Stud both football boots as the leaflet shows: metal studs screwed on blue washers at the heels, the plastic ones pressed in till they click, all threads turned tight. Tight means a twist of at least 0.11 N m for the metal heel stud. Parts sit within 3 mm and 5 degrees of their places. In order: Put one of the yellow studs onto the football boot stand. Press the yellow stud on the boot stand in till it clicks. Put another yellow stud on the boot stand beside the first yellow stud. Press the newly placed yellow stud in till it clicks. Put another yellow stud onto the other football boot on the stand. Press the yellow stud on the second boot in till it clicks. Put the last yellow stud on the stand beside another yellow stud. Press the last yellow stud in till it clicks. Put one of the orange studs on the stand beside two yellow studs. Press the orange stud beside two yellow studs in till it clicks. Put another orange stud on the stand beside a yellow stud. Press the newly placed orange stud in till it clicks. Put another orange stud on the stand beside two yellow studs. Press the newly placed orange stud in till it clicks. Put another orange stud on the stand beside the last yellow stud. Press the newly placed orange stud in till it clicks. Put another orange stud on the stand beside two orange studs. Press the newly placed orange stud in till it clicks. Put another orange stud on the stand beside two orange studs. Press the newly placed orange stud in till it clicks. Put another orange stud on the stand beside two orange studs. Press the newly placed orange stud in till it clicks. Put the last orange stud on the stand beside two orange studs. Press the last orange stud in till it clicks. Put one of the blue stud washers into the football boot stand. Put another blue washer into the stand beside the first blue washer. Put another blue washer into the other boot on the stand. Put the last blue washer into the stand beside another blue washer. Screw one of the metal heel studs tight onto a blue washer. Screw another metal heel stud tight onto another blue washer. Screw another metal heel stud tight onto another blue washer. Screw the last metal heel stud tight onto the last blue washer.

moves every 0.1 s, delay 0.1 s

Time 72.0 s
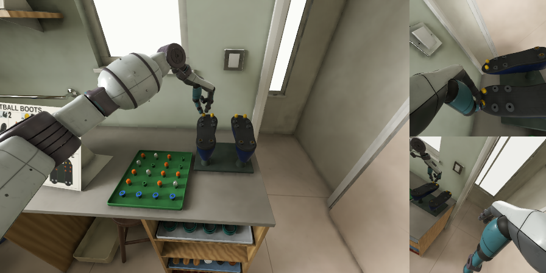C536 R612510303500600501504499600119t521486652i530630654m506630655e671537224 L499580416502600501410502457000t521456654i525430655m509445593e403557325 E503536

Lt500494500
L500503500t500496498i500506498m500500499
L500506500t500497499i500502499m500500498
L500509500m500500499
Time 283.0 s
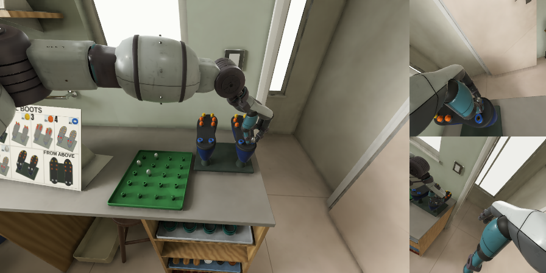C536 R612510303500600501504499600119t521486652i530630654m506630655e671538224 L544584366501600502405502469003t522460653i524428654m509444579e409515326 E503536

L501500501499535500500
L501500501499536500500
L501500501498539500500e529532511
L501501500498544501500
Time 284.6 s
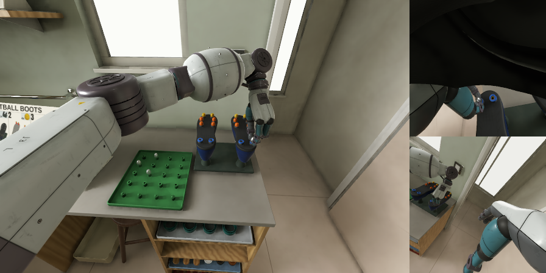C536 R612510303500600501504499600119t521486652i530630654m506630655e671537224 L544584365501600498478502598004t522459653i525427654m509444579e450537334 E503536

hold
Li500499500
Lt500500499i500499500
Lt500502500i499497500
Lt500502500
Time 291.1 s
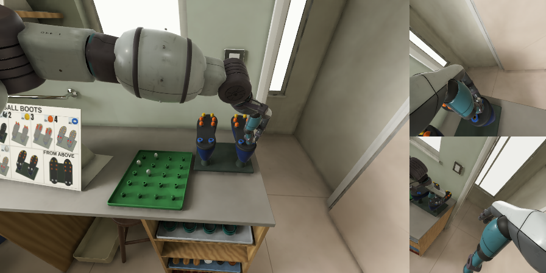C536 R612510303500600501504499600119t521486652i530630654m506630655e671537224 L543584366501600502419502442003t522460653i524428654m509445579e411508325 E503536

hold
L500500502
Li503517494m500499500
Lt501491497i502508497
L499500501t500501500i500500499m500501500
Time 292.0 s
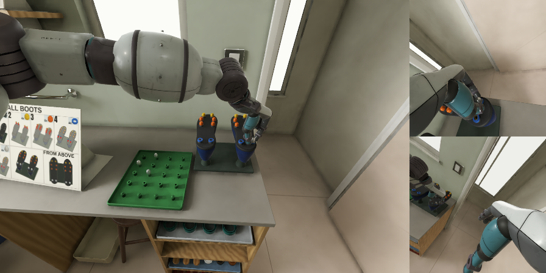C536 R612510303500600501504499600119t521486652i530630654m506630655e671537224 L543584366501600501416502446006t522462653i524426655m509445579e410511325 E503536

L498501498503468497500t500503500i500497500e502518505
L500500498502458498500t500502500
L501500499501451499500t500500499
L502499498501447500500t500499500
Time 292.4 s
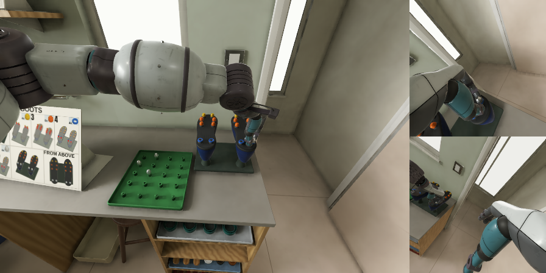C536 R612510303500600501504499600119t521486652i530630654m506630655e671537223 L543585366504600504445506417010t522464653i524423655m509445579e411516326 E503536

L502499498501448501500i500499500m500500505e559491510
L502499498501455502500m500501507
L501499498501466503500i499498500m500503506e547484502
Re500501501 L500500499501481502500m500500506
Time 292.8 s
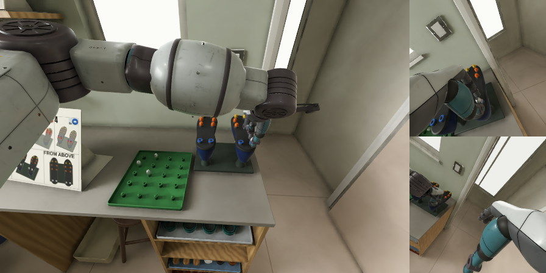C536 R612510303500600501505499600119t521486652i530630654m506630655e671537223 L542585365501600506512506401009t522463653i524422655m509446583e430515330 E503536

L500499500501493502500m499499506
Li500499500
hold
Lm500499502
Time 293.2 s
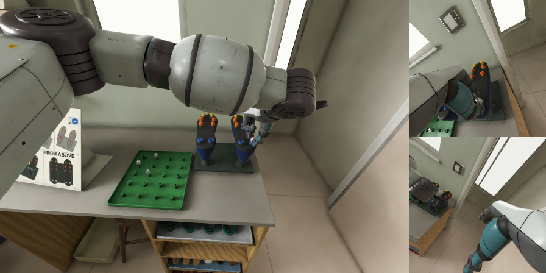C536 R612510303500600501504499600119t521486652i530630654m506630655e671537223 L542584365499600507528507404009t522463653i523421655m509446590e437511330 E503536

hold
hold
Lm500500501
L500500500500501500500t500498500i500501500
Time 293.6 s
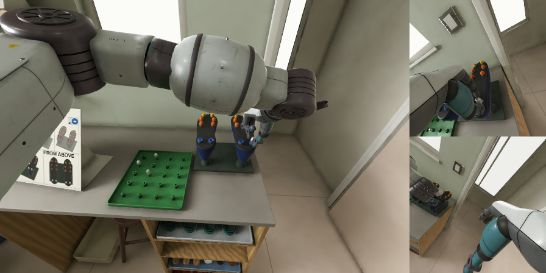C536 R612510303500600501504499600119t521486652i530630654m506630655e671537223 L542584365498600507528507404010t522463653i523420655m508445592e438511330 E503536

L501499500500504500500t499496500i500504500
L501499500500506500500t499496500
Lt500496500i501504500
Lt500501500i500504500
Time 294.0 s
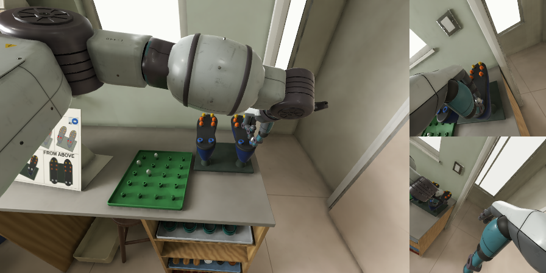C536 R612510303500600501504499600119t521486652i530630654m506630655e671537223 L543584365498600507523507403006t521461653i524424655m508446593e437511330 E503536

Li500504500
Lt500497499i500501499
Lt502485496i502512496m500500497
L500500499500504500500t503475492i504521492m500501496
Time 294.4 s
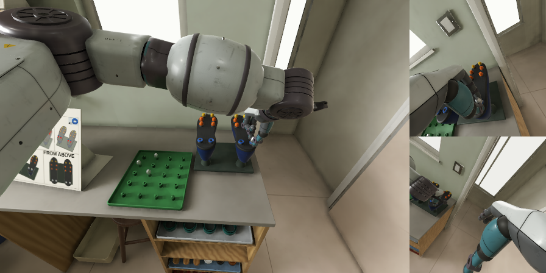C536 R612510303500600501504499600119t521486652i530630654m506630655e671537223 L543584365498600507523507403005t521461653i524426655m508446593e436511330 E503536

L500500500500516500500t503471489i505526489
L500500501500530500500m500500496e466501496
L499500502500544500500i503526489m500500496
L499500503499551499500t507474490m500500496e445510491
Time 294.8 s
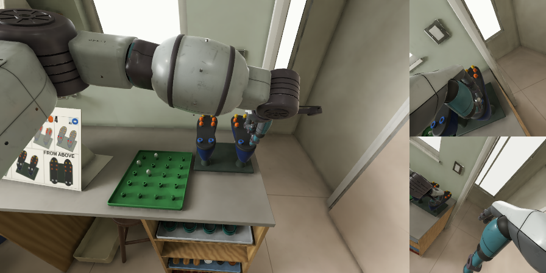C536 R612510303500600501504499600119t521486652i530630654m506630655e671537223 L543584365499600507501507400000t518457652i529428654m508446588e429511329 E503536

L499500503499550499500t510473490m500500496
L501499502499547498500t514474491m500500496e462499489
L502498503499541498500t511477492i489512494m500500496
L502498503500536498500
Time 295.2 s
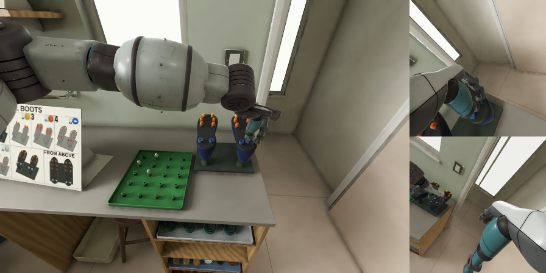C536 R612510303500600501504499600119t521486652i530630654m506630655e672537223 L543584365503600505431506428000t513453651i539437652m508446582e411513326 E503536

L502498504500525498500i492516492m500499498
Li499522489m500499498
L499500505499495499500t511473490m500498498
L498500504499482500500t507472489i505524489
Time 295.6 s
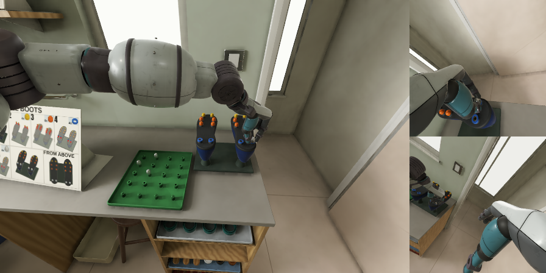C536 R612510303500600501504499600119t521486652i530630654m506630655e671537223 L544584365506600504414507450001t516458653i524429654m508445579e406516325 E503536

L499500503500481500500e505488499
L499500503501489500500t504473490
hold
L499500503500499500500t504474490
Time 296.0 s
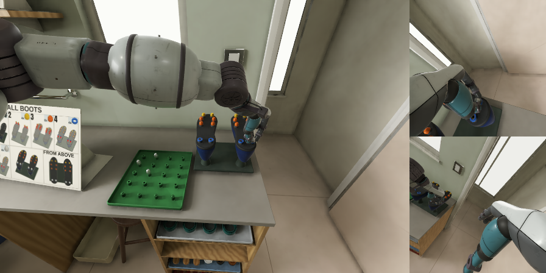C536 R612509303500600501504499600119t521486652i530630654m506630655e671537224 L543584365505600505425507434000t514457652i528429654m508444578e408512325 E503536

hold
Lt505475491i501523490
Lt503488497i500511496
Lt502501500i500499500
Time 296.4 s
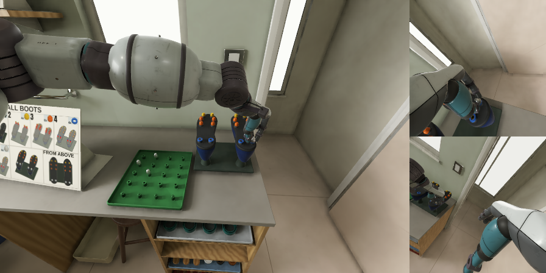C536 R612509303500600501504499600119t521486652i530630654m506630655e671537224 L543584365505600505425507434000t510456651i527430653m508444578e408512325 E503536

hold
Lt502501500i500499500
Li501500500
Lt501501500i501500500
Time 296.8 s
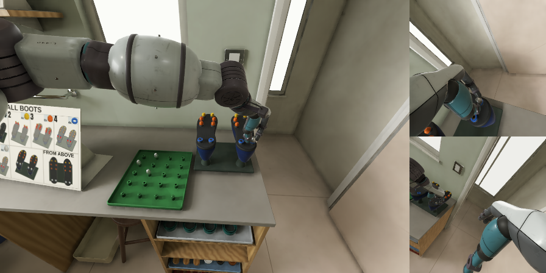C536 R612509303500600501504499600119t521486652i530630654m506630655e671537224 L543584365505600505425507434003t512459651i527427654m508444578e408512324 E503536

Lt502506501i500495500m500500502
Lt505508501i497492500m500501507
Lt506505501i496491500m500502509
Lt505502501i496496501m500502509
Lt504500501m500500507
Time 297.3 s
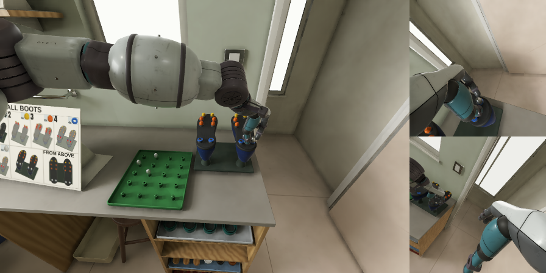C536 R612509303500600501504499600119t521486652i530630654m506630655e671537224 L543584365505600505425507434013t517465653i525419654m508445585e408512325 E503536

Li499501500m500500504
Lm500500503
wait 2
Lt501498500i500501500
Lt501496499i500502500
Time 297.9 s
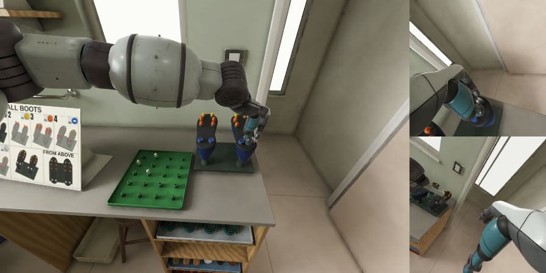C536 R612509303500600501504499600119t521486652i530630654m506630655e671537224 L543584365505600505425507434013t521465653i523419655m509446593e408512325 E503536

L499500500t501488497i501510498m500499497
Lt500499500i499500500m500499500
L500500500500497500500t500493499i500505499m500500499
L500500500500485500500t499503501i499496501m500500502
L500500499500471500500i500498501
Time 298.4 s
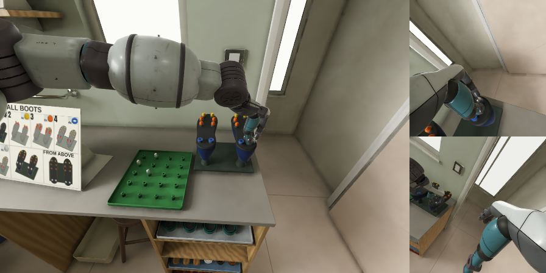C536 R612509303500600501504499600119t521486652i530630654m506630655e671537224 L543584365505600505426507434007t522461653i524422654m509445591e408512325 E503536

L501500499500460500500t500504501e530488506
L501499499501454500500t500502500
L502499498501449501500t501500500e555484508
L501500498501445501500e565486507
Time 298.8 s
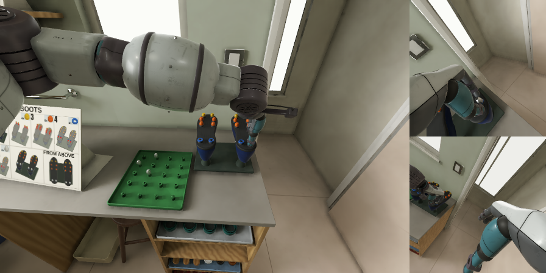C536 R612510303500600501505499600119t521486652i530630654m506630655e671537224 L543584365503600506469506405011t521464654i524420655m509446593e418509327 E503536

L502499499501442502500
L502500498500442502500e570503505
L502500498500448503500e564492498
L501500498500458503500e557475490
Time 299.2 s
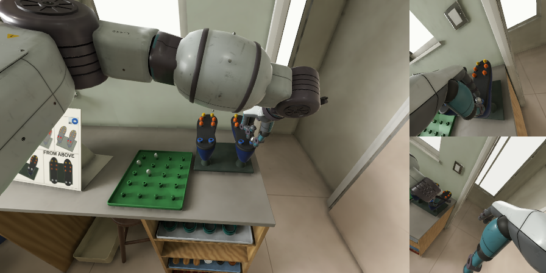C536 R612510303500600501505499600119t521486652i530630654m506630655e671537224 L543584365499600506547505412011t522464654i524420655m509446593e443508330 E503536

L501498499500473502500e539475489
L500497499501488502500
hold
hold
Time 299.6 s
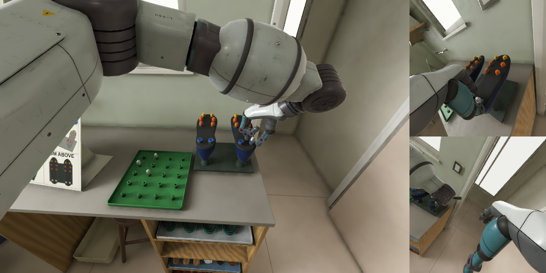C536 R612510303500600501504499600119t521486652i530630654m506630655e671537224 L543584364495600505578507438011t522464654i524420655m509446593e459500327 E503536

hold
hold
hold
hold
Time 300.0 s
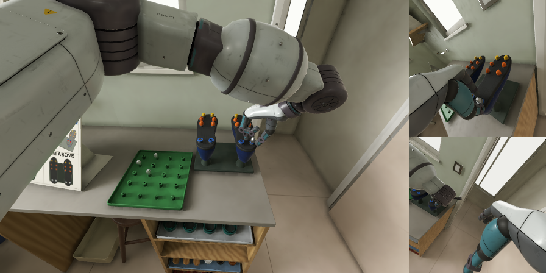C536 R612510303500600501504499600119t521486652i530630654m506630655e671537224 L543584364494600505578508438011t522464654i524420655m509446593e460500326 E503536

Lt500498500i500502500
L501500501t499495500i500505500
Lt499494500i500506500
Lt500494500i501506500
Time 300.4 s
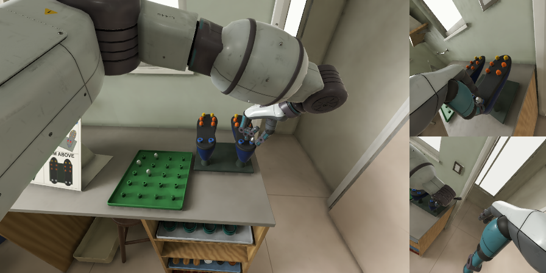C536 R612510303500600501504499600119t521486652i530630654m506630655e671537224 L543584364494600505578508438008t522462654i524422655m509446593e460500327 E503536

Lt500498499i500502499
Lt502489496i502512496m500500498
Lt503478492i504522491m500501496
L500500500500502499500t503471489i505529488
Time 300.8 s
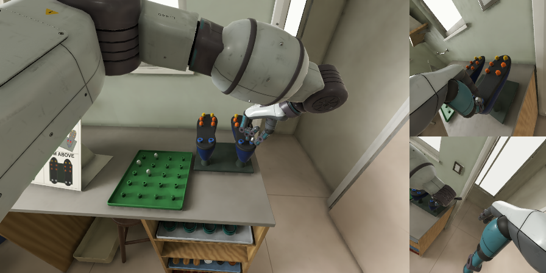C536 R612510303500600501504499600119t521486652i530630654m506630655e671537224 L543584365494600505578508438004t521459654i524425655m509445593e460500327 E503536

L500500500500513500500m500500496
L500500501500528500500t504473490m500500496
L499500502500543500500t509474490m500500496e457490499
L498499502500551499500t512474490m500500496e445489497
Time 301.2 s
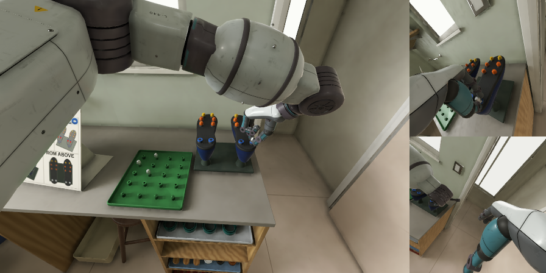C536 R612510303500600501504499600119t521486652i530630654m506630655e671537224 L543584365495600506565508425000t515455652i533430654m509446587e455499327 E503536

L498499502500548499500
L499499502500538499500t514473489m500500496
L500499502500522499500
L500500501500507499500t512472489i496525488m500499497
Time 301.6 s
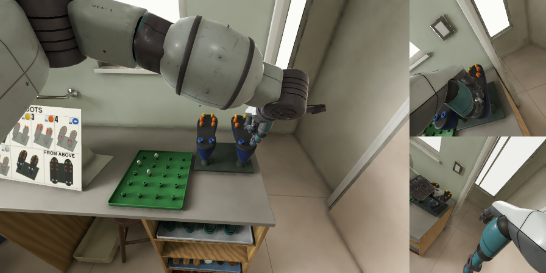C536 R612510303500600501504499600119t521486652i530630654m506630655e671537223 L543584365498600507512507401000t518456652i534430655m509446583e435497326 E503536

L501500501500490499500e510497500
L501500501500480499500
L500500500500484500500t511471489i505524490m500499499
L500500500500493500500
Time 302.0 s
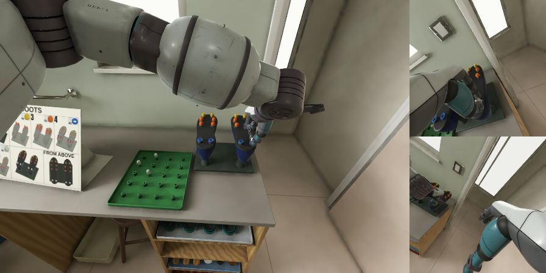C536 R612510303500600501504499600119t521486652i530630654m506630655e671537224 L543584365499600507514507401002t521458653i524428654m509445580e437497326 E503536

hold
Li501526488
Lt505478492i499522490
Lt502492498i498508497
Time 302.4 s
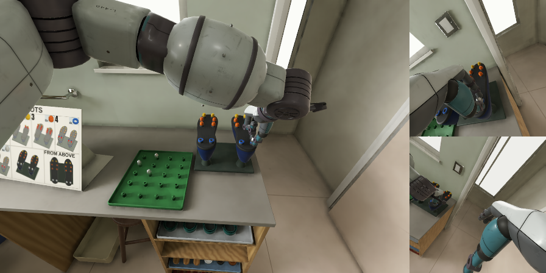C536 R612510303500600501504499600119t521486652i530630654m506630655e671537223 L543584365499600507520507402002t524458653i531428655m509444579e439497326 E503536

Lt501500500i497499500
Lt502501500i501499500
Li501499500
Lt501500500i500499500
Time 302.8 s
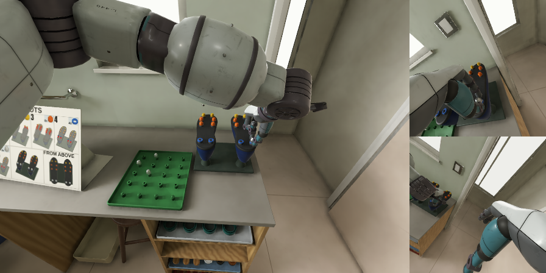C536 R612510303500600501504499600119t521486652i530630654m506630655e671537223 L543584365499600507520507402005t523460653i528426655m509444579e439497326 E503536

Lt501502500i501498500
Lt500506500i498494500m500501504
Lt499506500i497494500m500500507
Lt498503500i496496500m500500507
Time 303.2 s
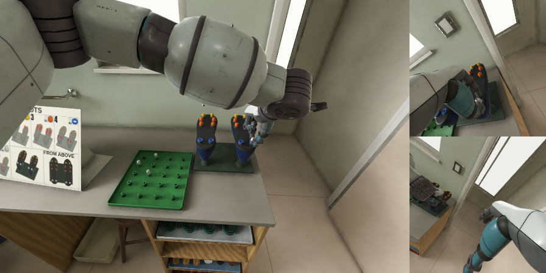C536 R612510303500600501504499600119t521486652i530630654m506630655e671537223 L543584365499600507520507402011t523464653i528422655m509445581e439497326 E503536

Li497498500m500500507
Lt499499500i498499500m500501506
Lm500501505
Li499500500m500500502
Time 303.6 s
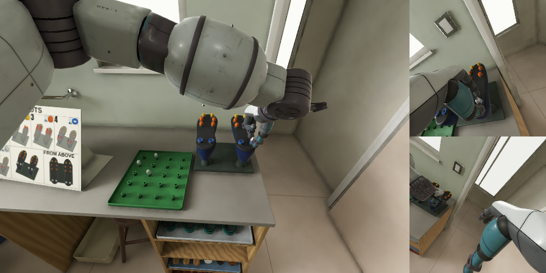C536 R612510303500600501504499600119t521486652i530630654m506630655e671537223 L543584365499600507520507402014t522466653i524419655m509445590e439497326 E503536

Lm500500502
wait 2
Lt500498500i500502500
L499500500t500492498i501508498m500500498
L499500500500498500500t500498499i500503499m499500500
L500500499500497500500t500501500i500499500m500500501
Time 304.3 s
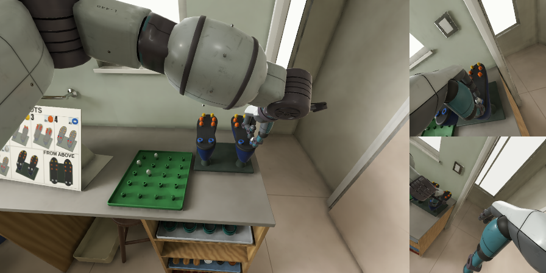C536 R612510303500600501504499600119t521486652i530630654m506630655e671537223 L543584365499600507520507402009t522463653i524421655m509446592e438497326 E503536

Lt499503501m500500501
L500500500
hold
Lt500499500
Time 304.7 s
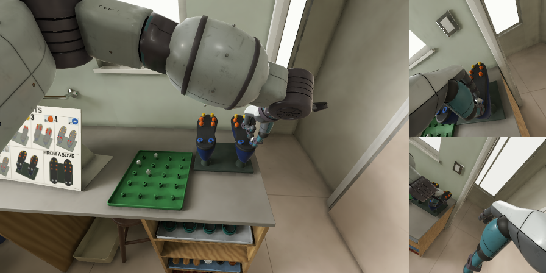C536 R612510303500600501504499600119t521486652i530630654m506630655e671537223 L543584365498600507522507403011t521464653i524421654m508446593e439497326 E503536

hold
hold
L500500500500497500500t500498500
L500500499500495500500t500495500i500503500
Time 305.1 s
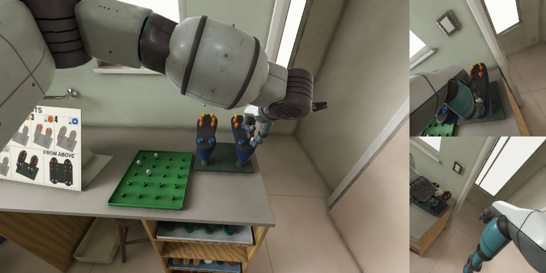C536 R612510303500600501504499600119t521486652i530630654m506630655e671537223 L542584365498600507523507403010t521463653i524421655m508446593e439497326 E503536

L501500499500496500500e506497499
L501500499500498500500t500495500i500504500
L500500500t500501500i500504500
Lt500499500i500499500
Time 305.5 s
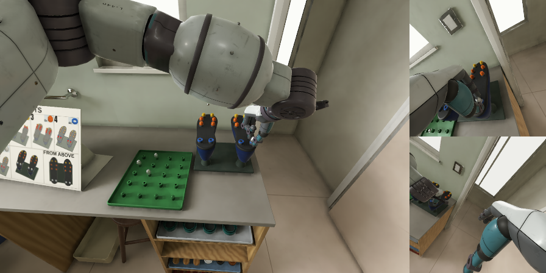C536 R612510303500600501504499600119t521486652i530630654m506630655e671537224 L543584365498600507527507404004t521459654i524424655m508446593e441496326 E503536

Lt501489497i501509497m500500498
L500500500500502500500t502477492i503519493m500501496
L500500500500511500500t504471489i505526490
L500500501500522500500t504472489m500500496
L499499502500533500500m500500496e461503497
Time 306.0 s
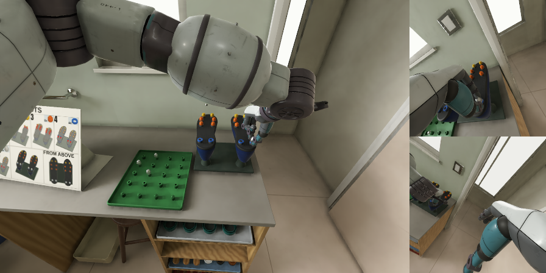C536 R612510303500600501504499600119t521486652i530630654m506630655e671537224 L542584365498600507522507403000t521457653i524426654m508446590e439497326 E503536

L499500502500541500500m500500496
L500500502500545499500i501525489m500500496e450511495
L500500502499545499500
L500500502499539499500m500500496e463512495
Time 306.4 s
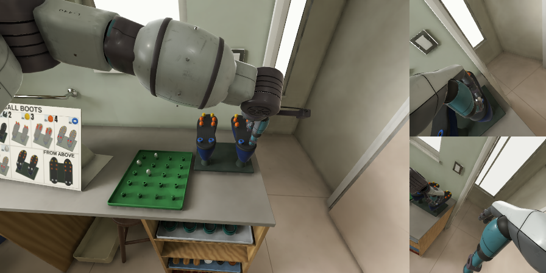C536 R612510303500600501504499600119t521486652i530630654m506630655e671537224 L543584365501600507468507405000t522457653i525426654m509446584e422499325 E503536

L500500502499530498500
L501500501500518498500m500499497
L501500501500505499500
L502500500499490499500e506494500
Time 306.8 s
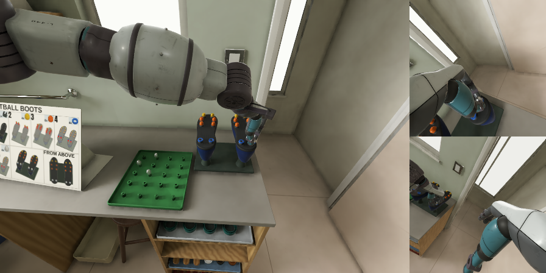C536 R612510303500600501504499600119t521486652i530630654m506630655e671537223 L543584365504600506433507426001t526457653i524426654m509446581e412503323 E503536

L502500500500480499500t497472489m500499499
L502500500501484499500
hold
hold
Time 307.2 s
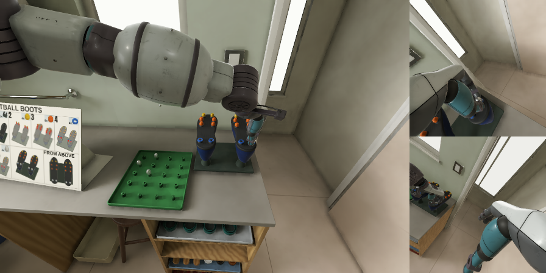C536 R612510303500600501504499600119t521486652i530630654m506630655e671537224 L543584365504600506446507416002t523457653i524426654m509444579e415502324 E503536

hold
Lt500486496i502513496
Lt499500500i500501500
Lt500501500i500499500
hold
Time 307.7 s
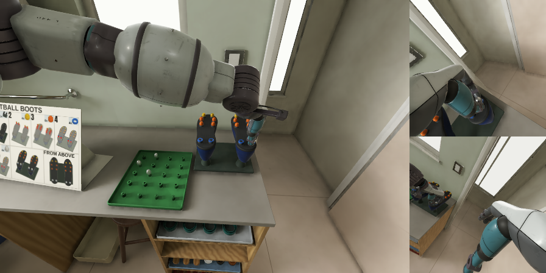C536 R612510303500600501504499600119t521486652i530630654m506630655e671537224 L543584365504600507447508416003t523458653i524426654m509444579e415501324 E503536

L500500501t500499499i500499499
Lt500499500i500499500
Lt500503499i499495500m500500501
Lt499505500i499494501m500499504
Lt499506499m500501508
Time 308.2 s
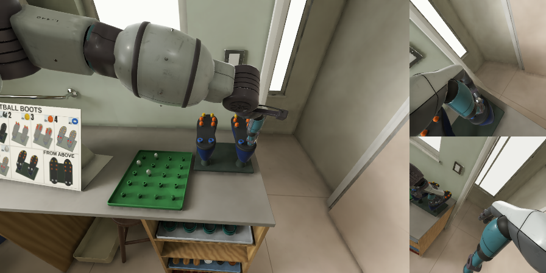C536 R612510303500600501504499600119t521486652i530630654m506630655e671537224 L543584365504600507447508416007t523461653i524424654m509444579e415501323 E503536

Lt499503500i500498500m500501505
Lt499500500m500501507
Lm500501506
Lm500501505
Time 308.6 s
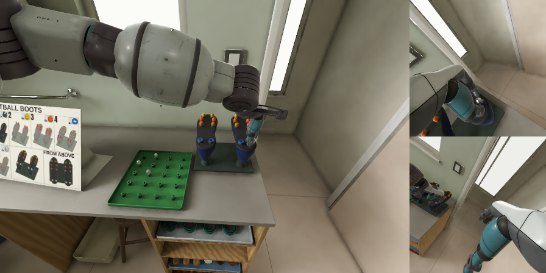C536 R612510303500600501504499600119t521486652i530630654m506630655e671537223 L543584365504600507447508416014t522466653i523419654m509445587e415501323 E503536

Lm500500503
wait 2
Lt500498500i500501500m500500501
L500501499t501497500
L500501499499500500500t501489498i501510498m500500497
